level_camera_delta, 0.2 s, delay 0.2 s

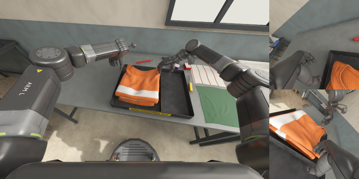R 221 454 498, -3 100 1, -98 -3 19, 52, tips 14 14 125, 21 81 125, 4 81 125, -12 79 121, -28 82 109. L -123 451 563, 2 100 -2, 62 -3 -79, 49, tips 15 -15 125, 21 -79 126, 4 -80 125, -12 -80 121, -28 -82 109. Base. Head 0 50. Camera 561, 0 80 60, 100 0 0

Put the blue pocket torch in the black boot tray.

R515467482499523497499t500500500i500499500m500499500r500500500l500500500 L478468494503516503501t500501499i500500500m500500500r500500500l500500500
